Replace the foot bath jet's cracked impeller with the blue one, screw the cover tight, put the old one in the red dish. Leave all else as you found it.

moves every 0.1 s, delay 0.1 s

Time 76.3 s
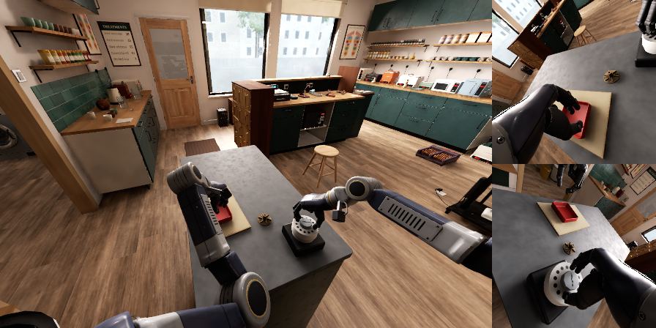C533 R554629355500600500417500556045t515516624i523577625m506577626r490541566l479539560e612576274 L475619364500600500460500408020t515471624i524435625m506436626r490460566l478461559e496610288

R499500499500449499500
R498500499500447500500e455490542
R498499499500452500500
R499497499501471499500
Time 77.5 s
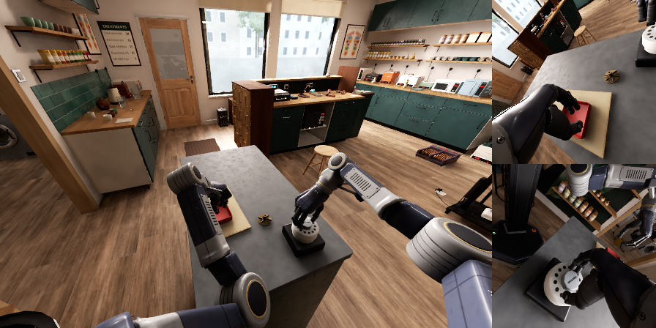C533 R554630355500600500408500460045t515516624i523577625m506577626r490541566l479539560e590576294 L475619364500600500460500408020t515471624i524435625m506436626r490460566l478461559e496610288

hold
hold
Rt500505500i500495500m500494500
Rt500511500i500490500
Ri500495500m500494500
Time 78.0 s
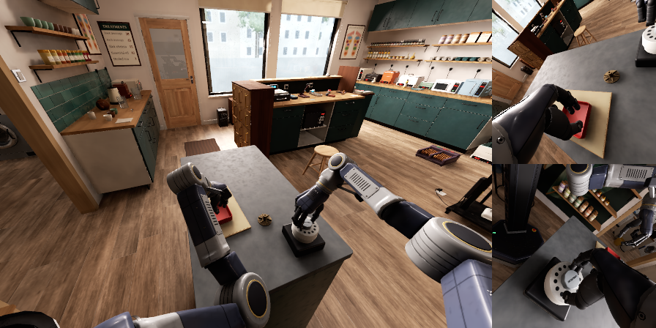C533 R554630355500600500408500460044t515517624i523576625m506576626r490541566l479539560e590576295 L475619364500600500460500408020t515471624i524435625m506436626r490460566l478461559e496610288

Rt500500501i500501500m500499500
Rt502514497i499492498m500492497r500500498l500501498
Rt503530490i498483496m499484494r500500497l501500497
R500500498500505500500t504535487i498480495m499482493l501500497
R500500498500524500500r500500497l501501497e525502483
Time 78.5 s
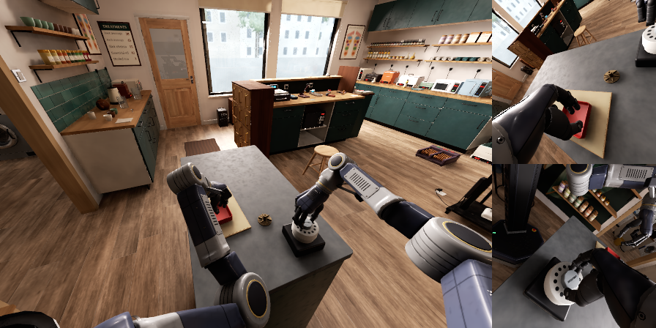C533 R554630355500600500408500460034t515523624i523572625m506571625r490541565l479539558e590576295 L475619364500600500460500408020t515471624i524435625m506436626r490460566l478461559e496610288

R500500499500543500500t504535487i498479494m500481493r500500497l501500497
R500499498500551500500t505538485i498478494m500480493l500500498
R500499498501552500500r500500497l500500498e536501464
R499499499501549501500t505536486i498479494m499481493l500500498e529489469
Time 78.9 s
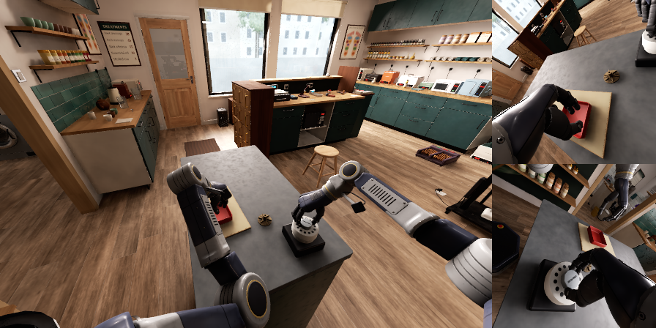C533 R554630355501600500401501513033t514523624i524572625m506571625r490540561l479539555e605578283 L475620364500600500460500408020t515471624i524435625m506436626r490460566l478461559e496610288

R498499499501546501500t505531489i497482495m499483494r500500497l500501498e520466480
R498499499501540500500t504529491i497484496m499485495l500501498e509447491
R499499499500533500500t504527492i497486497m499487496r499501498e499445499
R499499499500529500500t504525493i498486497m500488496l500501499
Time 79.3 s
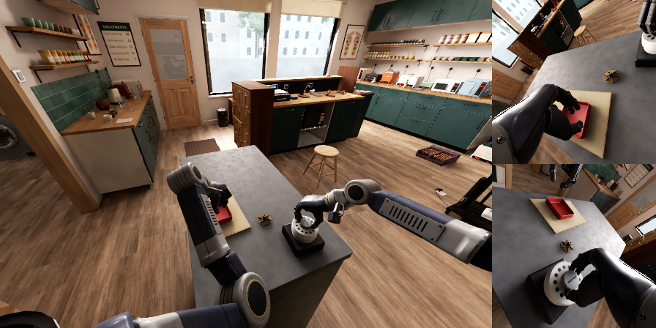C533 R554630355501600500432500574033t514523624i524571625m506570625r491540558l479540552e614564273 L475619364500600500460500408020t515471624i524435625m506436626r490460566l478461559e496610288

R499499499500527500500t504524493i499487497m500488496l500501499
R499500499500527501500t503520494i499489497m500490496r500501499
R498500499500528501500t503520495m500490497
R498499499500528500500t503523494i498488497m499489496r500501499
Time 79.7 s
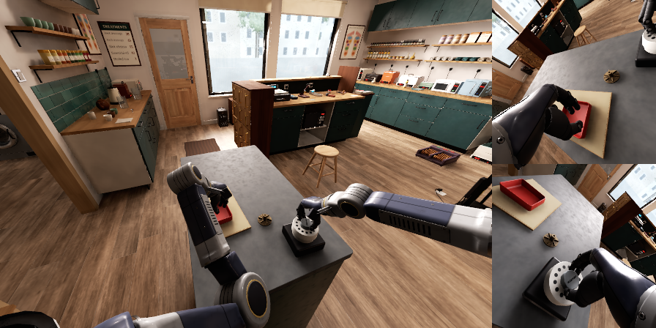C533 R555630355500600500468500595034t514522624i524571626m506570626r490541557l478541551e609546275 L475619364500600500460500408020t515471624i524435625m506436626r490460566l478461559e496610288

R498499499500530500500t505532490i498484496m499485495r500501499
R499499499500538500500t505534488i498483495m499484494
R499499500500546500500t505535488i498481495m500483494e474503526
R498499500500550500500t505534488m500484494
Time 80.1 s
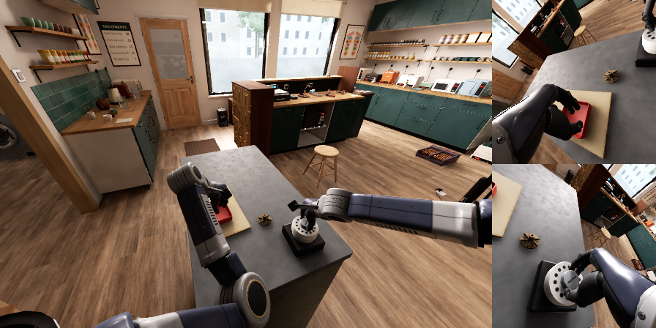C533 R554630355500600500516500599033t515522624i524571625m506570625r490543556l478541551e603543281 L475619364500600500460500408020t515471624i524435625m506436626r490460566l478461559e496610288

R499499501500552500500i498482495e463509531
R499499500500553500500t505533489i497484496m499485495
R499499500500553500500t506531490i497486496m499487495e462518527
R499499500500553500500t506528492i498487497m499488496
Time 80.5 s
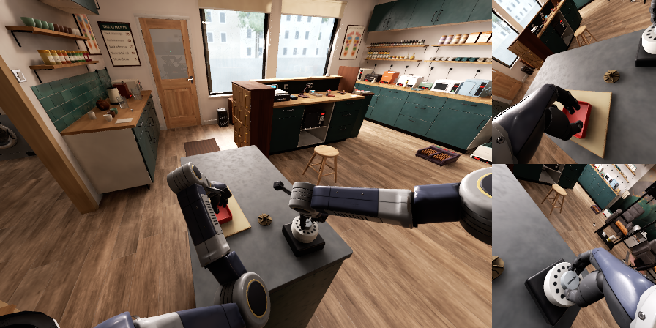C533 R555630355500600500581500559033t513522624i524569625m506569625r490543556l478541551e589546294 L475619364500600500460500408020t515471624i524435625m506436626r490460566l478461559e496610288

R499499500500551500500t507527492i499488497e465520519
R499499500499538500500t507525493m500489496
R500499500499524500500i498489497
R500499499500518500500t508524494
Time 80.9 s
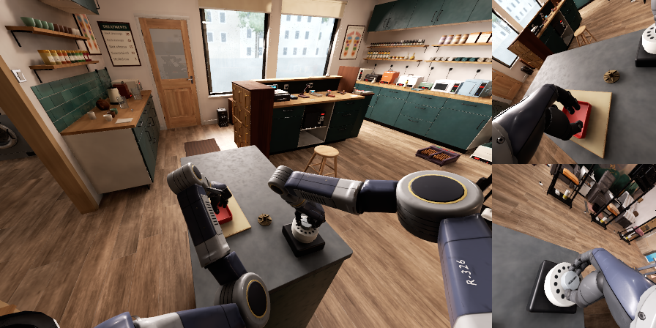C533 R554630355500600501600500498033t512522624i524570626m505570626r490543556l478541551e575554302 L475620364500600500460500408020t515471624i524435625m506436626r490460566l478461559e496610288

R500499499500517500500t509523494m500489496
R500499499499517501500
R500499499499517501500
R500499499500517501500t511526493i498488497m500487496
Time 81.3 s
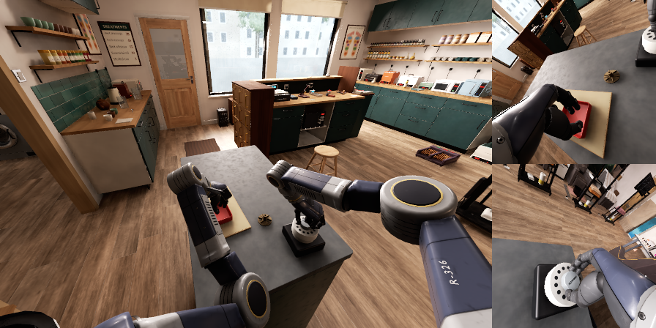C533 R554631355501600500595499468033t511522624i523570626m506570626r490543556l478541551e571558303 L475620364500600500460500408020t515471624i524435625m506436626r490460566l478461559e496610288

R499499499500516501500t512527492e488507504
R499499499500510501500
hold
R500499499499502501500t514526492i498487496m499486495
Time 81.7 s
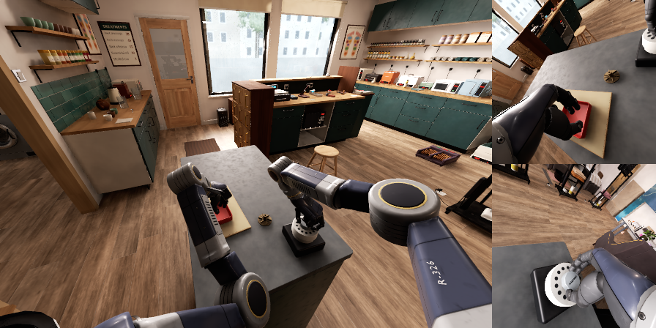C533 R554630355501600501587500451033t510522624i523570626m507571626r490543556l478541551e568560304 L475619364500600500460500408020t515471624i524435625m506436626r490460566l478461559e496610288

hold
hold
R500499499500500500500t514527492
hold
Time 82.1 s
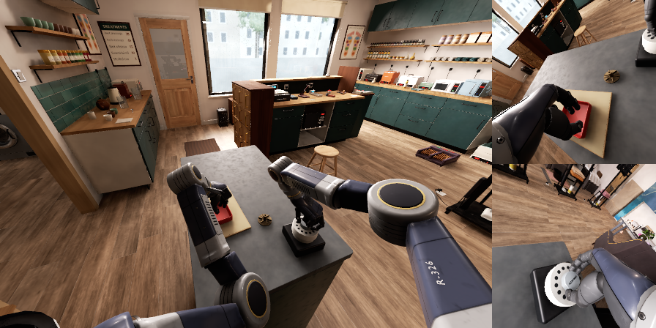C533 R554630355501600500587499450033t511522624i523570625m506571626r490543556l478541551e568560304 L475619364500600500460500408020t515471624i524435625m506436626r490460566l478461559e496610288

hold
hold
Rt512523494i498488497m499488496 Lt500503500i500498500m500497500
Rt505510498i499495499m500495498 Li500497500m500496500
Rt500499500i500501500m500501500 Lt500503500
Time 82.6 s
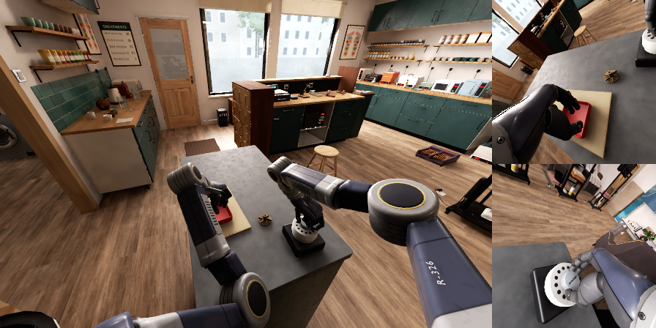C533 R554630355501600500587499451033t512522624i523570625m506571626r490543556l478541551e568560304 L475619364500600500460500408023t515472624i524434625m506434626r490460566l478461559e496610288

Rt500498500i500502500m500502500
Rt500497500i500503500m500503500
Rt501497500i500504500m500504500
Rt502495500i500505500m500505500r500500503l500500502
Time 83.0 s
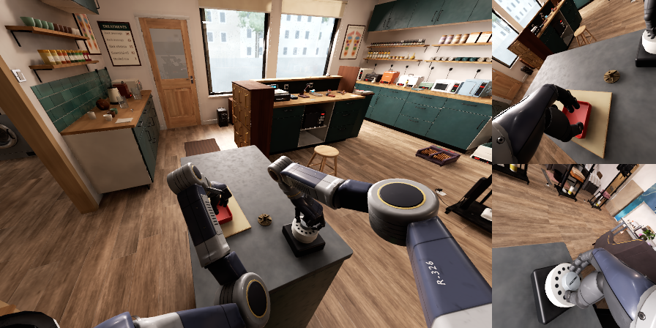C533 R555630355501600500587499450039t511519624i523573626m506574626r490543556l478541551e568560304 L475619364500600500460500408027t515474624i524432625m506432626r490460566l478461559e496610288

Rt503497500r500499504l500499503
Rm500501499r500498507l501498506
hold
Rt501500500r500500504l500500503
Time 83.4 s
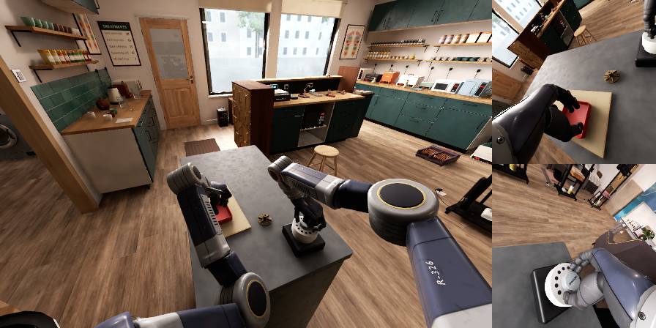C533 R555630355501600500587499450047t514516624i523577626m506578626r490541562l479540555e568560304 L475619364500600500460500408027t515474624i524432625m506432626r490460566l478461559e496610288

R500500498500501501500r500500502l500500502e501505500
Rr500500502l500500502e503511500
R500500499500501500500e502516500
Re502516500
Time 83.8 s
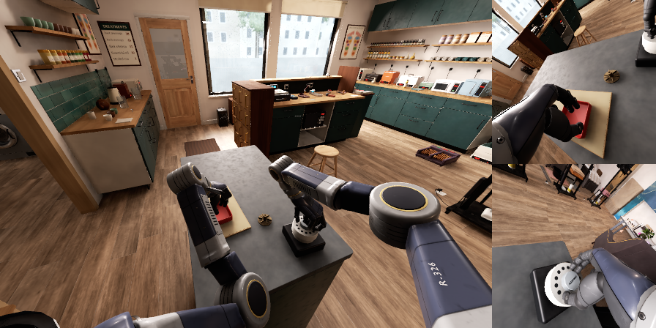C533 R554630355500600500586500449046t515516624i523577626m506577625r490541565l479539558e569562304 L475619364500600500460500408027t515474624i524432625m506432626r490460566l478461559e496610288

R500499499r500499501l500500501e501514500 Le500500500
R500493498500497500500e503507500
R500487498500493500500 L500499499
R501480498501489500500 L506501501
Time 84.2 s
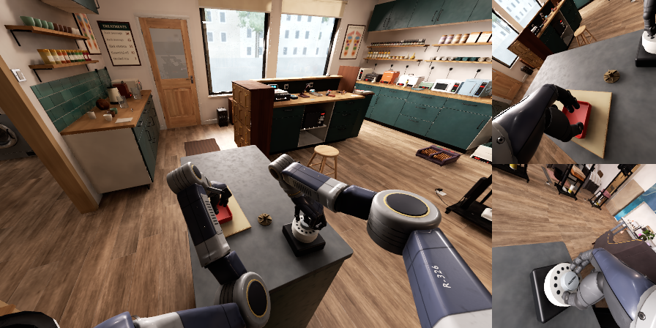C533 R554628355500600500588500452047t515516624i523577626m506577625r490540566l478539559e570566304 L475619364500600500460500408027t515474624i524432625m506432626r490460566l478461559e496609288

R503475497501485500500e513479496 L515504504
R508476493500483500500 L525508508
R513480488500483500500 L532512511
R518486484500482500500 L538514512
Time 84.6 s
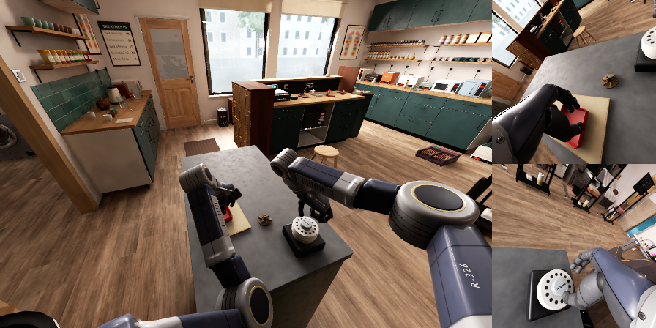C533 R557619353500600500596500473047t515516624i523577626m506577625r490540566l478539560e577559301 L483623367500600500460500408027t515474624i524432625m506432626r490460566l478461559e498610286

R523488482499482500500 L541514513
R524490481499482500500e534485478 L541514514e507496494
R524491480500483500500e532484475 L541513514e507494497
R523491481500483500500 L541513514e505495500
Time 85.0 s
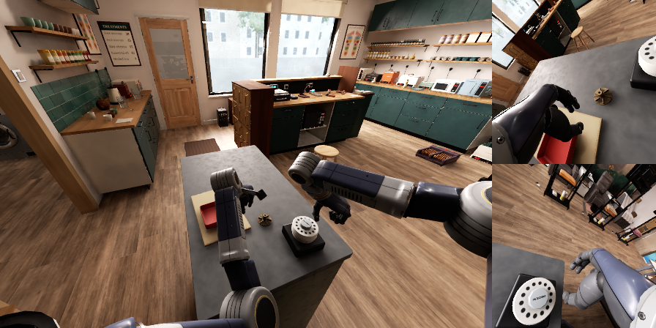C533 R567614345500600500600500501047t515516624i523577626m506577625r490540566l478539560e592553293 L501629373500600499460499408027t515474624i524432625m506432626r490460566l478461559e500610282

R521491483500484500500 L539515513e504495502
R517492486500488500500 L532517511e502496502
R511495490500492500500e511487484 L523520508
R505497495500495499500e504491492 L512520505
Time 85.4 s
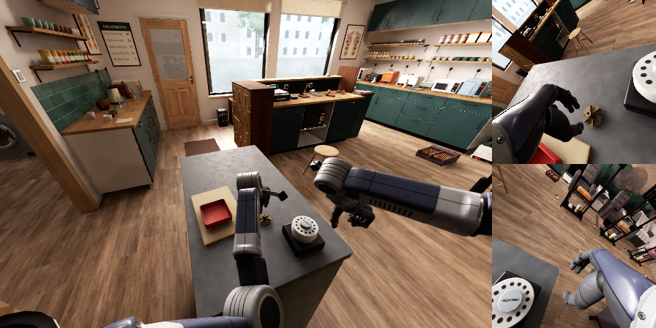C533 R575611339500600500597500522047t515516624i523577626m506577625r490540566l478539560e604547281 L517636379499600499460499408027t515474624i524432625m506432626r490460566l478461559e501608282

Re500498499 L504518502
R498499499 L500510500
L499502499
hold
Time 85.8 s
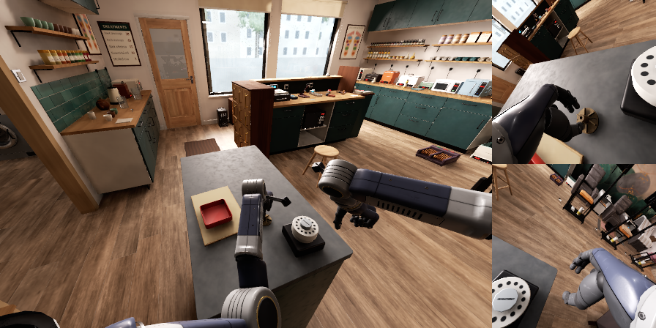C533 R577611338501600500597499525047t515516624i523577626m506577625r490540566l478539560e606544278 L520643380500600500460499408027t515474624i524432625m506432626r490460566l478461559e501609282

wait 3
R498499499
L498499499
L498499499
hold
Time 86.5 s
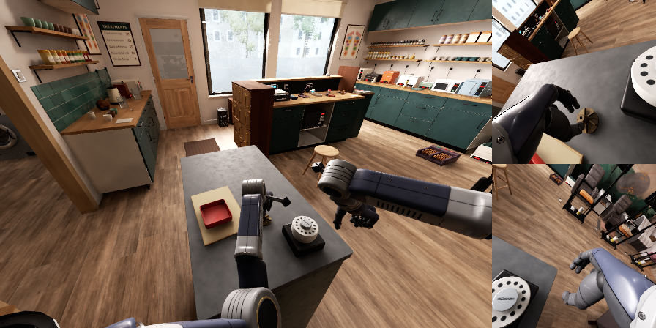C533 R576611338500600500597500525047t515516624i523577626m506577625r490540566l478539560e606544279 L520643380500600500460500408027t515474624i524432625m506432626r490460566l478461559e500609282

hold
L499506499
L499513499
L498515499
L499513499
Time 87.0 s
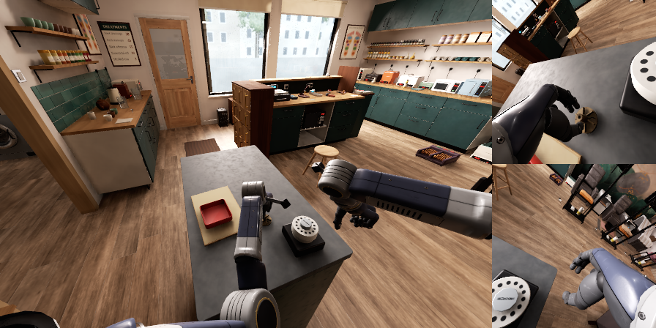C533 R576611338500600500597500525047t515516624i523577626m506577625r490540566l478539560e606544279 L520646380500600500460500408027t515474624i524432625m506432626r490460566l478461559e500611281

L499507499
hold
hold
Lt500496500i499505500m500505500
Lt500495500m500506500
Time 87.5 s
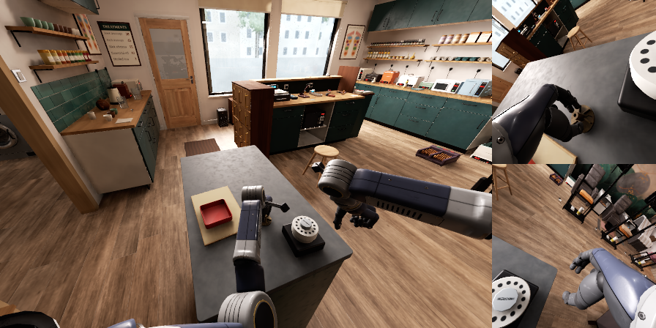C533 R576611338500600500597500525047t515516624i523577626m506577625r490540566l478539560e606544279 L520649380500600500460500408027t515474624i524432625m506432626r490460566l478461559e499612281

Lt500495500i500505500m500506500
Lt500496500i500505500m500506500
Lt500496500i500505500m500506500
Lt500496500i500506500m500506499
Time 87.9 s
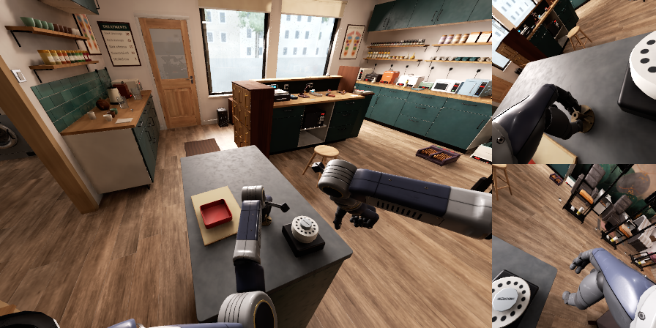C533 R576611338500600500597500525047t515516624i523577626m506577625r490540566l478539560e606544279 L520649380500600500460500408015t515469624i524438626m506439626r490460566l478461559e499612281

Lt500496500i500506500m500506499
Lt500499500i500501500m500501500
Lt500495498i499502498m500502499r500500499
Lt501490497i499503498m500503498r500500497l501499498
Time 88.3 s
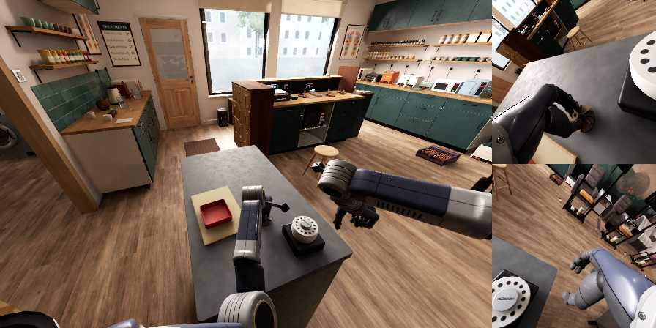C533 R576611338500600500597500525047t515516624i523577626m506577625r490540566l478539560e606544279 L520649380500600500460500408009t515467625i524443626m506444626r490460566l478461559e499612281

Li499504498l501499497
Li499505499m500504499r500500497
Lr500500497l501500498
Lr500500497l500500498
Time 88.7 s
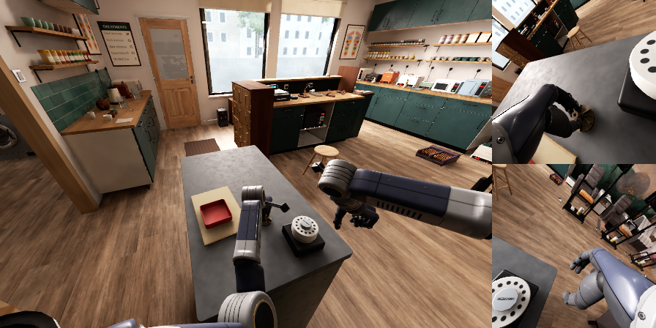C533 R576611338500600500597500525047t515516624i523577626m506577625r490540566l478539560e606544279 L520649380500600500460500408008t515466624i524442625m507444625r490460563l479460557e499612281

Lm499504498r500500497l500500498
L499498499
L499490499r500499497l500499498
L498480499
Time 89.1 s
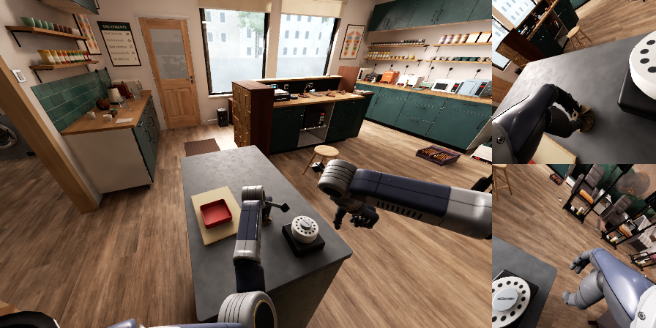C533 R576611338500600500597500525047t515516624i523577626m506577625r490540566l478539560e606544279 L520649380500600500460500408007t515466624i524442626m506444625r490460560l479460554e499612281

L495470499
L490463500r500499498l500499498
L475470502e502489511
L460482503e497494512
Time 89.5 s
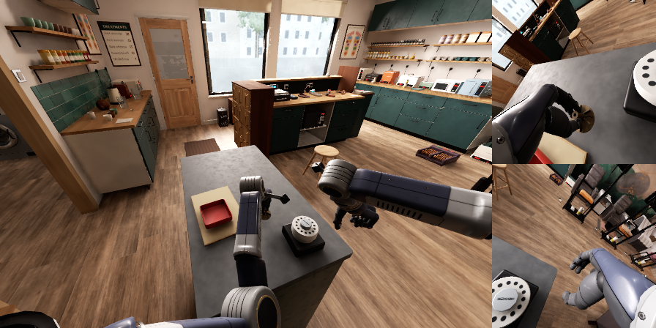C533 R576611338500600500597500525047t515516624i523577626m506577625r490540566l478539560e605544279 L518637380500600500460500408007t515466624i524442626m506444625r490459557l478459552e501608283

R498499499 L453492504i499505498r499499499e491499513
L451497504e488501514
L451499504e487502515
L451500504e486501517
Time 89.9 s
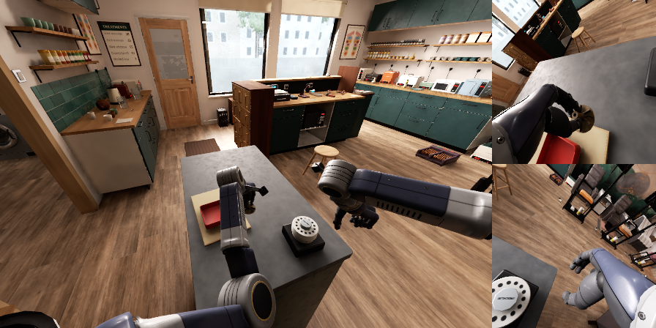C533 R576611338500600500597499525047t515516624i523577626m506577625r490540566l478539560e606544279 L499633382500600500460500408007t515466624i524442625m506445625r490458556l478459551e498608288

L451500504
L452499503
L454501503
L459504503
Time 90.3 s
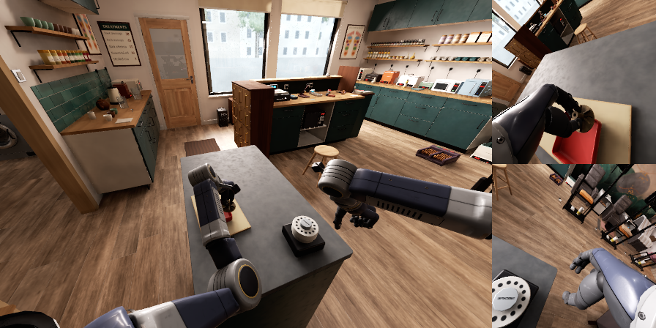C533 R576610338500600500597500525047t515516624i523577626m506577625r490540566l478539560e606544278 L480632384500600500460500408007t515466624i524442625m506445625r489458556l478459551e491608295

L473509502
L487512500
L495508499
Le501498501
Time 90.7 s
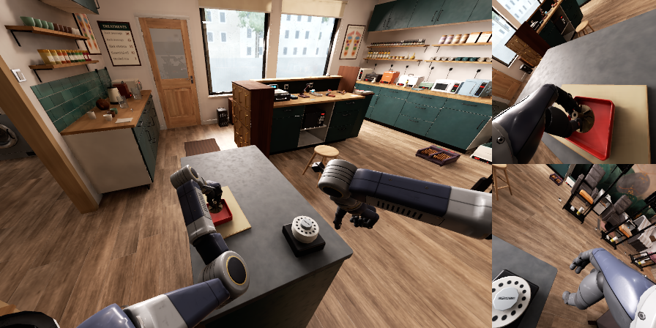C533 R576610338501600500597499525047t515516624i523577626m506577625r490540566l478539560e606544278 L465636385500600500460500408007t515466624i524442625m506445625r489458556l478459551e486609298

hold
hold
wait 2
L500499499
hold
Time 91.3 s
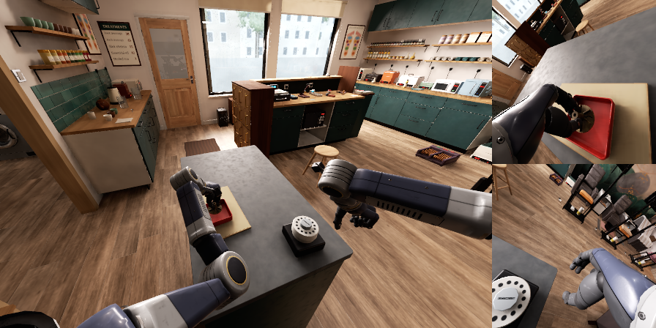C533 R576610338501600500597499525047t515516624i523577626m506577625r490540566l478539560e606544278 L465637385500600500460500408007t515466624i524442625m506445625r489458556l478459551e486609299

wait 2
L500506499
L500513499
L499515499
L499514499
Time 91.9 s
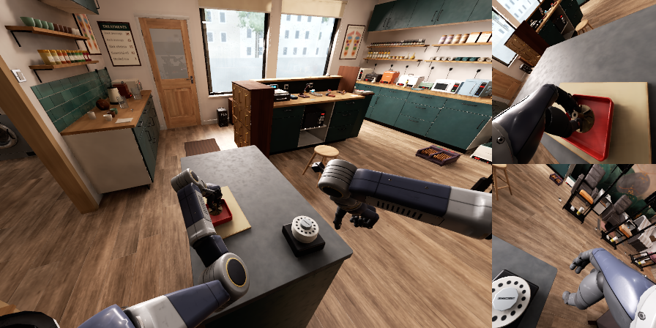C533 R576610338501600500597499525047t515516624i523577626m506577625r490540566l478539560e606544278 L465640385500600500460500408007t515466624i524442625m506445625r489458556l478459551e485610298

L499513499
L500510498
L500505499
hold
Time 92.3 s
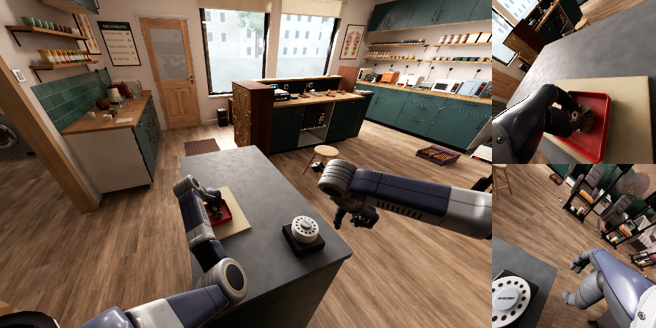C533 R576610338501600500597499525047t515516624i523577626m506577625r490540566l478539560e606544278 L465646385500600500460500408007t515466624i524442625m506445625r489458556l478459551e485613296

hold
Lt500494498i499504499m500502499
Lt500498500i500501500m500501500
Lt500501500i500499500m500499500
Lt500502500i500498500m500498500
Lt500503500i500497500m500496500
Lt500504500i500496500m500495500
Lt500509500i500490500m500488500r500500503l500500503
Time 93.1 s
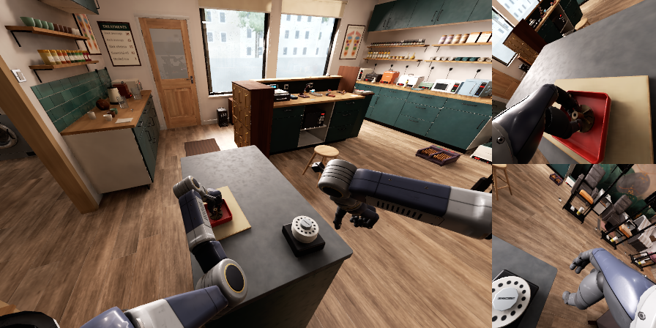C533 R576610338500600500597499525047t515516624i523577626m506577625r490540566l478539560e606544279 L465646385500600500460500408013t515469624i524440626m506442625r489458556l478459551e484613296

Lt500506500r500501504l500501503
Li500494500r500502507l501502506
Lr500500504l501501503
Lr500500504l500500503
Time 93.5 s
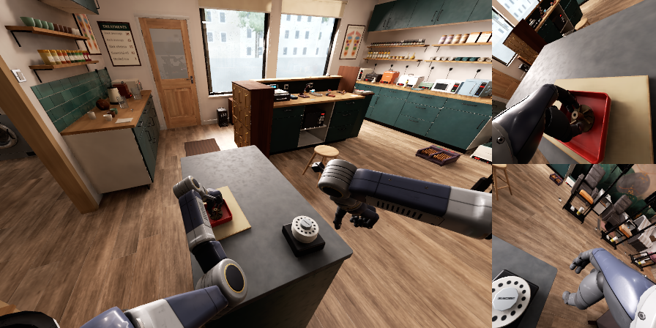C533 R576610338501600500597499525047t515516624i523577626m506577625r490540566l478539560e606544279 L465646385500600500460500408029t515475624i524431626m506431625r490459561l478460556e484613296

Ll500500502
L499498499r500500502
L499491499r500500502
L499481498l501500501
L498470496r500501501e505488508
